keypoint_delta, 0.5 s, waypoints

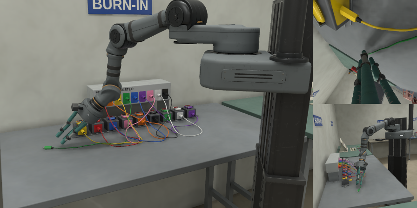R -396 482 1208, -72 70 -5, 69 72 4, 28. Base. Camera 526, 0 26 96, 100 0 0

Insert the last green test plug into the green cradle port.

R473511482508508507493493506
